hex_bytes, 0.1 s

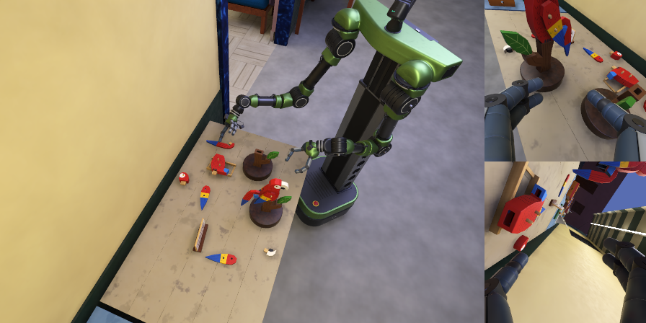R -62 1220 1034, -25 6 -97, 56 -81 -19, 102, tips 0 -60 145, 12 59 147, -12 59 147. L 278 1162 805, -74 50 -45, -58 -13 81, 59, tips 0 39 145, 12 -38 147, -12 -38 147. Base. Camera 1366, 2 82 58, 100 -2 0

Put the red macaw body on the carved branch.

8087F581181183D7CB300800800800800800800800800800800800800800800800880800800800800800800800800800800800800
